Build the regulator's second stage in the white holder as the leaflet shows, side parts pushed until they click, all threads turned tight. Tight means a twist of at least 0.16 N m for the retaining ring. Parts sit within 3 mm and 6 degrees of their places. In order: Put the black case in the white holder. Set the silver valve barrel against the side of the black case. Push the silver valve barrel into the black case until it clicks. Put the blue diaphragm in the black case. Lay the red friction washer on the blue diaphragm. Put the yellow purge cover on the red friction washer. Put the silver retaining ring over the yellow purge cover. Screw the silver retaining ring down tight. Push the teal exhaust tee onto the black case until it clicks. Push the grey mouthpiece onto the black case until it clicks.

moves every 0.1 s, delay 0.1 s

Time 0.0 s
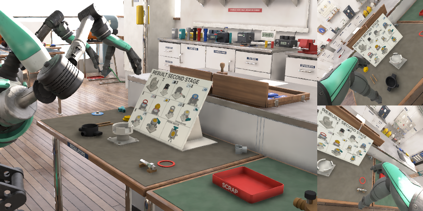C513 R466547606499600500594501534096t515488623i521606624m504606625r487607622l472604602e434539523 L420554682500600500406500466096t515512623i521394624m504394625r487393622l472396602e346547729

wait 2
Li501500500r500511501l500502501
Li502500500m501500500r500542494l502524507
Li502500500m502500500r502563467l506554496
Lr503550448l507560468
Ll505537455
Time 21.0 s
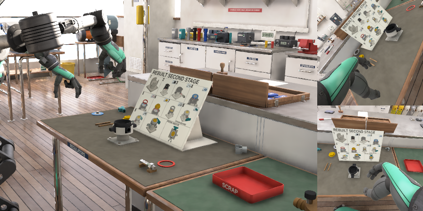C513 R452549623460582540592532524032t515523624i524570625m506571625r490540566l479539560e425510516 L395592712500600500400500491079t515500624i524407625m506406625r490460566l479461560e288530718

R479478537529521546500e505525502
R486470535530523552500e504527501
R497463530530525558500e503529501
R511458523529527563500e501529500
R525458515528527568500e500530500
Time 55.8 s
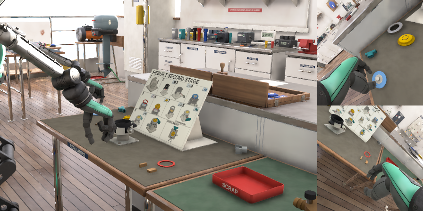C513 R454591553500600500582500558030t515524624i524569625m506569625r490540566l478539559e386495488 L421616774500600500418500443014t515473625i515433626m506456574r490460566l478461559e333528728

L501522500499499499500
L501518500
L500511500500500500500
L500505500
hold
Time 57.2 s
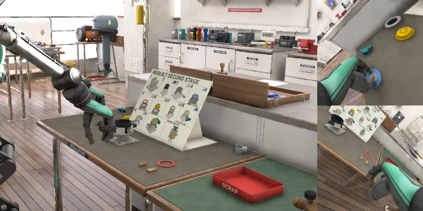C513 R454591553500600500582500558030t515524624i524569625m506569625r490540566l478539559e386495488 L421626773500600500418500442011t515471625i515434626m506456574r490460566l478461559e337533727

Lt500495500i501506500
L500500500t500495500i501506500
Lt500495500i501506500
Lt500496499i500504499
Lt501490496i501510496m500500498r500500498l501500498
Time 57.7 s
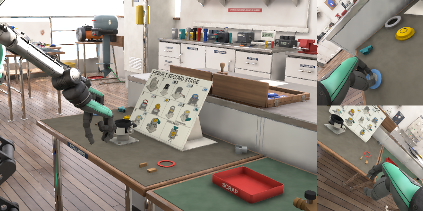C513 R454591553500600500582500558030t515524624i524569625m506569625r490540566l478539559e386495488 L421626773500600500418500442002t515466625i516441626m506456574r490460566l478461559e337533727

Lt502484494i503516493m500500497r500500497
Lt501488496i502512496m500500497r500500497l501499497
L500499500t501492498i501506498m500500497r500500497
L500497500m500500497r500500497l501500498
L500493500m500500497r500500497l500500498
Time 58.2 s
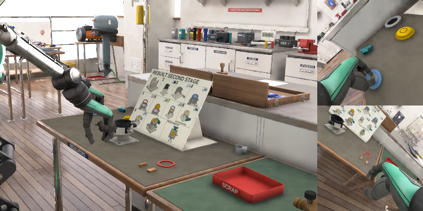C513 R454591553500600500582500558030t515524624i524569625m506569625r490540566l478539559e386495488 L421626773500600500418500442002t515466624i516442626m506456571r490460562l479460556e337533727

L500481499m500500497r500500497l500500498
L501469497
L505457489500501500500t501493498m500500497r500499498l500499498e483481503
L509453478501503500500e484481503
L513455467501505501500t501492497i501508497m500500497l500499498
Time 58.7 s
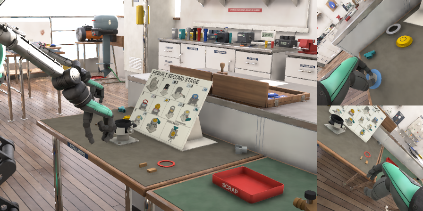C513 R454590553500600500582500558030t515524624i524569625m506569625r490540566l478539559e386495488 L422613771500600500418500443002t515465624i516442626m506456566r490459558l479459553e332528728

L516463460501506501500t501490497i501510497r499499499
L519473453501506502500t502488496i502511496m500499498l500499499
L521482448502507501500t501486495i502513495r500499499
L522490445502508501500t502485495i503515495r500499499
L523495445502508501500t502483494i503516494m500500499e519492498
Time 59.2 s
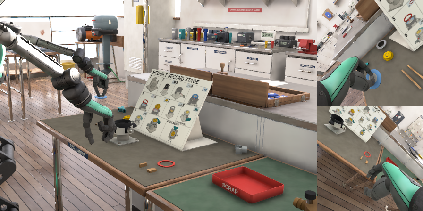C513 R454591553500600500582500558030t515524624i524569625m506569625r490540566l478539559e386495488 L431598749499600504412501452001t515465624i516442625m506455563r490458557l478458551e328523728

L523498445502507502500r500499499e524493497
L523499445502507501500t502486496i501513495e526494496
L522501444501508501500t501492498i500508497e528497495
L522499445501508501500t501493498i500507498
L522499445502508501500
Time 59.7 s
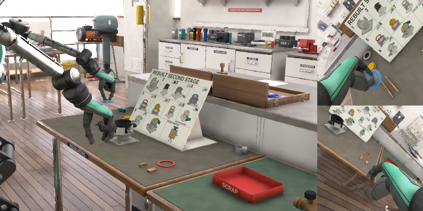C513 R454591553500600500582500558030t515524624i524569625m506569625r490540566l478539559e386495488 L442597722497600507407500464002t515465624i516442625m506455563r490457556l478458551e339520727

L522499445502508501500i501507498m500500501
L522500445502507501500e535497487
L522499445502507500500e537496484
L522500444503508500500e536497482
L522499444503508500500e538499478
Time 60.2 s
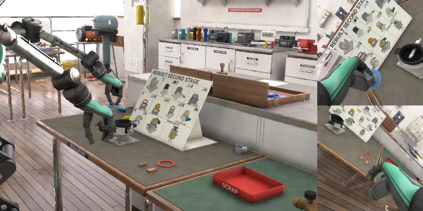C513 R454591553500600500582500558030t515524624i524569625m506569625r490540566l478539559e386495488 L452597694497599511403500476002t515465624i516441626m507455563r490457556l478458551e356519721

L522499445502508500500e538499475
L521501446502507500500
L519504450502507500500
L516508458502506500500
L510511476
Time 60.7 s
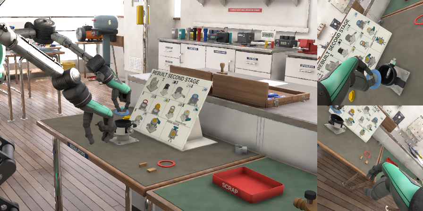C513 R454591553500600500582500558030t515524624i524569625m506569625r490540566l478539559e386495488 L463598668498599516401500489002t515465624i516441626m507455563r490457556l478458551e374519709

L504510490
L500507499
hold
hold
hold
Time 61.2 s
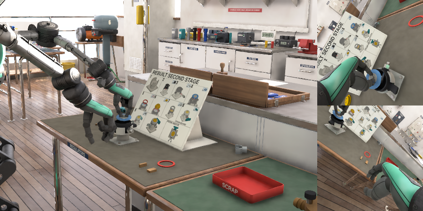C513 R454591553500600500582500558030t515524624i524569625m506569625r490540566l478539559e386495488 L464602664499599517400500491002t515465624i516441626m507455563r490457556l478458551e379522704

hold
L499500499
L498501497499500501500
L497502495
L498503495499500501500e502499498
L498505497e502499498
L499505499
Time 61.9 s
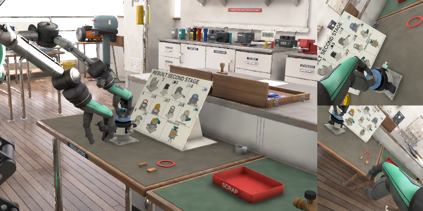C513 R454591553500600500582500558030t515524624i524569625m506569625r490540566l478539559e386495488 L463603662498599515400499491002t515465624i516441626m507455563r490457556l478458551e379522704

L500505499
L500506498
L500506498499500500500
L499506500497500500500
L499506503493500499500
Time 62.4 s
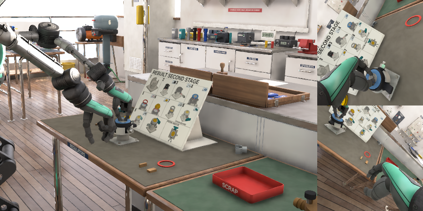C513 R454591553500600500582500558030t515524624i524569625m506569625r490540566l478539559e386495488 L463605661497599515400499491002t515465624i516441626m507455563r490457556l478458551e380523703

L499505505489500499500
L500504505488500498500
L500503504490500499500
hold
L500501501498500500500
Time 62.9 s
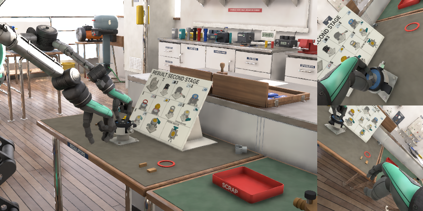C513 R454591553500600500582500558030t515524624i524569625m506569625r490540566l478539559e386495488 L463608662499600499400499491002t515465624i516441626m507455563r490457556l478458551e375526708

hold
hold
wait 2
Lt501495499i501506498
Lt500498499i500502499
Lt500501500i500499500
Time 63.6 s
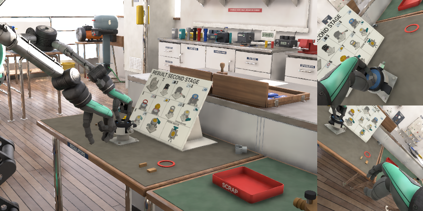C513 R454591553500600500582500558030t515524624i524569625m506569625r490540566l478539559e386495488 L463608662499600498400499491002t515466624i516442626m507455563r490457556l478458551e375527708

Lt500501500i500498500
Lt500501500i500498500
Lt500502500i499497500
Lt500505500i499493500m500501501r500501501l500501501
Lt500504500i499493500m500502504r500502504l500500503
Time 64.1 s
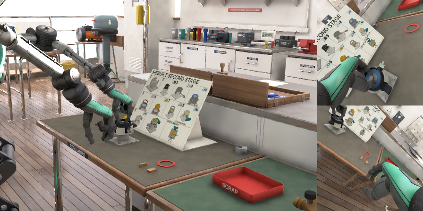C513 R454591553500600500582500558030t515524624i524569625m506569625r490540566l478539559e386495488 L463608662499600498400499491006t515468624i516440625m507455564r490457556l478458551e375527708

Li499493500m500501503l500501504
Lm500500507r500501507
L500499500l501503504
L500495500m500500505r500500504l501502503
L500490500i500500501r500500502l501501503
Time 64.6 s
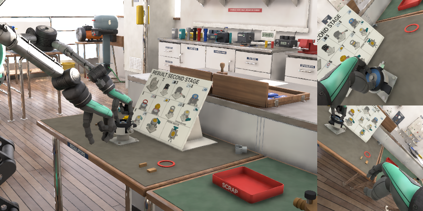C513 R454591553500600500582500558030t515524624i524569625m506569625r490540566l478539559e386495488 L463608662499600498400499491013t515472624i515432625m507457571r490460564l478461557e375527708

L500483499i500503500m500500502
L500478499r500500501e497487502
L500481500l500500501e498488501
L500488500
Li500501500
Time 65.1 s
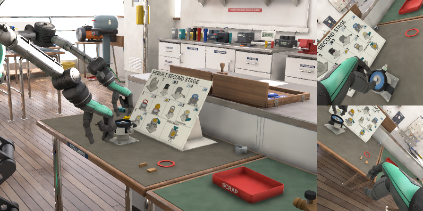C513 R454590553500600500582500558030t515524624i524569625m506569625r490540566l478539559e386495488 L463600662499600498400499491012t515472624i515434625m507457574r490460566l479461559e374522709

hold
hold
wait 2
Rt500499501i499502501
Rt500491502i498511502m499493496
Rt500479502i496524502m499478478
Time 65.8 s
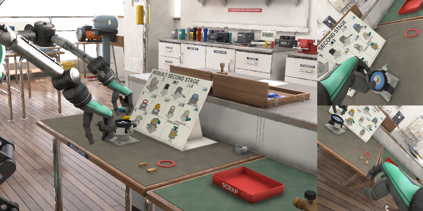C513 R454591553500600500582500558030t515524624i524569626m506569625r490540566l478539559e386495488 L463600662499600498400499491011t515472624i515434625m507457574r490460566l479461559e374522709

Rt500470499i495530498m499477463
Rt500473497i496524496m499487461
Rm500495476
Ri496505498m501498490
Rm501499494
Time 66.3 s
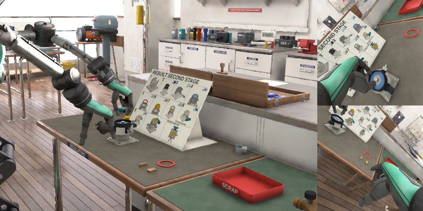C513 R454591553500600500582500558070t515490624i518605624m505545581r490540566l478539559e386495488 L463600662499600498400499491011t515472624i515434625m507457574r490460566l479461559e374522709

hold
R502500502t500509501i499495501 L497499502
R506502505500498500500t500515502i499490502m500500499 L492499505
R516507512500495500500t500514499i500486501 L482498513
R528514521500491500500t500511494i500486495 L469496523
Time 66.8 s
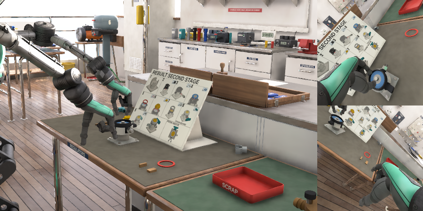C513 R455591553500600500581500558060t515497624i515600625m506544575r490540566l478539559e387496488 L462600663499600498400499491011t515472624i515434625m507457574r490460566l479461559e373522710

R531515524500491500500t500511486i500489490 L465496527501500500500
R525512517500493500500t501511484i501489483 L472497521e470495519
R518508511500495499500t501509488i501490487 L480498514e479495512
R515507509500496500500t501511494i501490493e495585507 L483497511e483496509
R514507512500496500500t501510498i501490499e501568515 L484497512e482498509
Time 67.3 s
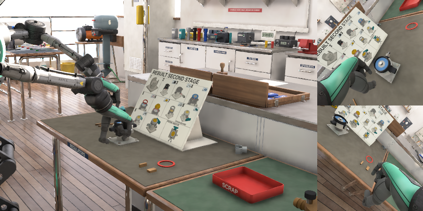C513 R467596562500600500573500568030t516516608i516577609m506544575r490540566l478539559e394530485 L449598673499600498400499491011t515472624i515434625m507457574r490460566l479461559e359520719

R514507514500496500500t501508500i501495500 L483499513e482499508
R522510519500493500500t501503499i501496498m500500498r500500499l501500499 L475498519e470499512
R533515525500490500500t500496500i501497500m500500499r499500500l501500500 L463496527e455502515
R540519531500488500500t500499500i500496500m500500501 L455495533500500500500e441503516
R542519533500487499500t500502500i500497501m500500501r500500501l500500501 L452495535e435504512
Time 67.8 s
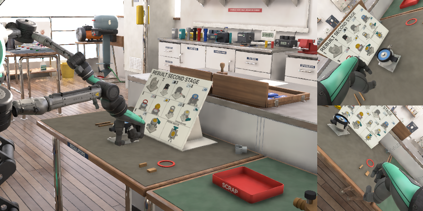C513 R478601569499600500566500576016t517525606i518568607m506544573r490540566l479539559e399557497 L437597681499600499400499491011t515472624i515434625m507457574r490460566l479461559e345520725

R542519533500487499500 L452495535501500500500
R542519532500487499500t500503500 L452495535
R539520529500488500500t500507498i501492497m500500498r500500498l500500499 L452496535
R534521525500490499500t500502500i500499500m500500501r500500499l501500500 L452495535
R523519517500494499500t500500501i499502501m500500501l501500500 L454496533
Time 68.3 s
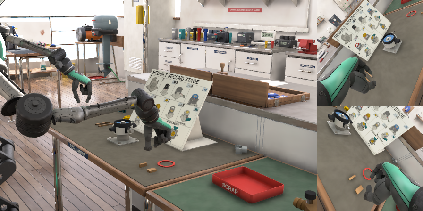C513 R499611585499600500547500588010t517528606i518563607m506544574r490540566l479539559e417565524 L414594699500600500400500490011t515472624i515434625m507457574r490460566l479461559e312525727

R511515507500497499500i499504501m500500501r500500501l500500501 L458496530
R503509499 L468497522e462512481
L480497513501501500500e478508487
L492498506e491504494
Le497502498
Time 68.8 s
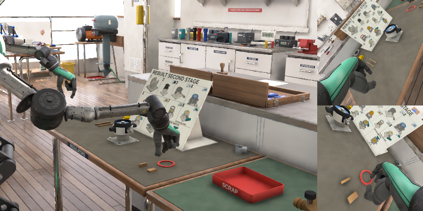C513 R505617590500600500542500591011t517529607i517565608m506544574r490540566l479539560e421565534 L396592712501600500400501491011t515472624i515434625m507457574r490460566l479461559e288532718

hold
hold
hold
R502504502
R505510504
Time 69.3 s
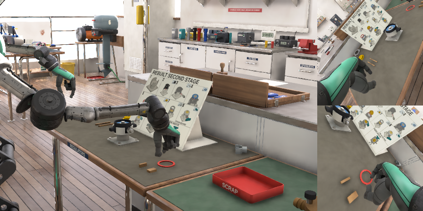C513 R505617590500600500542500591011t517528607i517565608m506544574r490540566l479539560e421565534 L396592712500600500400500491011t515472624i515434625m507457574r490460566l479461559e287532718

R504519505
R502525503
R500526501
R500521500
R500513500
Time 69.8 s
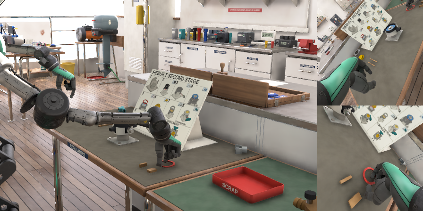C513 R507628591500600500542500591011t517528607i517565608m506544574r490540566l479539560e422566540 L396592712500600500400500491011t515472624i515434625m507457574r490460566l479461560e287532718

R500507500
hold
Ri500501501
Rt501500500
Ri500501502
hold
Ri499501502
Ri499502502
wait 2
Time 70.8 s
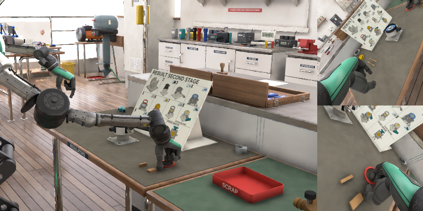C513 R507629591500600501542499591010t518529606i518564607m506543574r490540566l479539560e422566542 L395592712500600500400500491011t515472624i515434625m507457574r490460566l479461559e287532718

R498504498i499503502
R497504496
hold
R497504497i499502503
hold
hold
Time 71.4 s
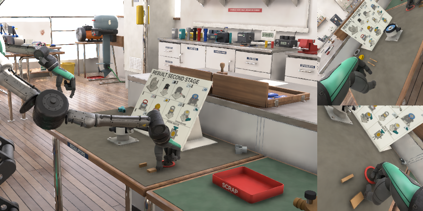C513 R507629591501600501542499591011t518528607i517566608m506543574r490540566l479539560e422566540 L395592712500600500400500491011t515472624i515434625m507457574r490460566l479461559e287532718

Ri500500502
Rt500505500i501495500
Ri501494500
hold
Ri500495500
hold
